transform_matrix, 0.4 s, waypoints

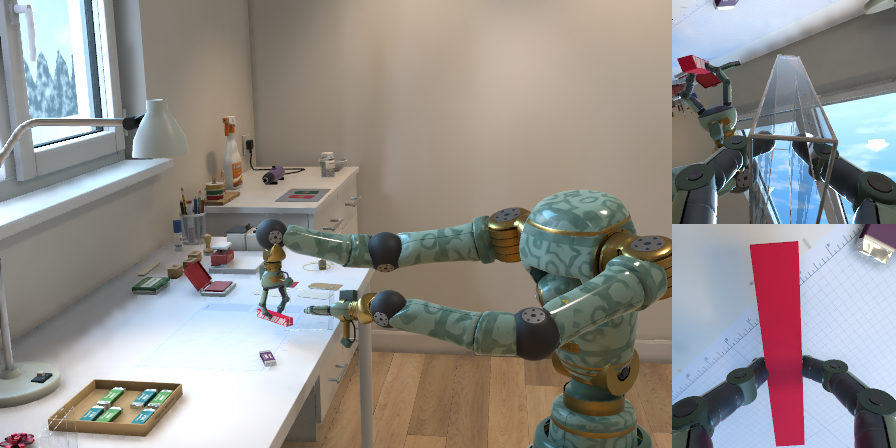R 489 -449 61, 3 2 -100, 99 12 4, 11, tips 0 -11 95, 0 11 95. L 530 -233 132, 36 -91 -18, 89 28 36, 8, tips 0 9 95, 0 -9 96. Camera 1321 1050 636, -54 -81 -22, -83 56 -3
right matrix: -0.116 0.993 0.035 0.489 0.993 0.115 0.022 -0.449 0.018 0.037 -0.999 0.061; gripper: 0.011; thumb: 0.000 -0.011 0.095; index: 0.000 0.011 0.095
left matrix: 0.280 0.888 0.365 0.530 0.296 0.281 -0.913 -0.233 -0.913 0.364 -0.184 0.132; gripper: 0.008; thumb: 0.000 0.009 0.095; index: 0.000 -0.009 0.096

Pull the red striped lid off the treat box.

right matrix: -0.103 0.995 -0.001 0.487 0.995 0.103 -0.004 -0.453 -0.004 -0.001 -1.000 0.037; gripper: 0.000; thumb: 0.000 0.010 0.083; index: 0.000 -0.019 0.075
left matrix: 0.273 0.891 0.363 0.528 0.295 0.282 -0.913 -0.231 -0.916 0.356 -0.186 0.132; gripper: 0.000; thumb: 0.000 -0.011 0.082; index: 0.000 0.021 0.073
